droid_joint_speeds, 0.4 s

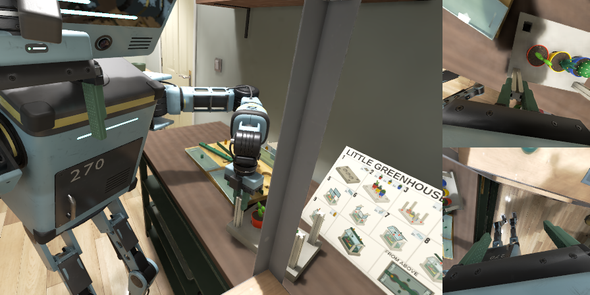R joints 153 46 -84 103 -51 115 -112, 367 -228 466, 0 0 -100, 0 -100 0, 110. L joints 114 48 -99 116 -92 84 145, 438 208 118, 1 1 -100, 97 -24 0, 19. Torso joints 444. Base. Camera 657 -350 600, -43 79 -44, 86 50 7

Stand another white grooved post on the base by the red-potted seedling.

[0.00, 0.00, 0.00, 0.00, 0.00, 0.00, 0.00, 0.00, 0.00, 0.00, 0.00, 0.00, 0.00, 0.00, 0.00, 0.72, 0.000, 0.000, 0.000, 0.000]
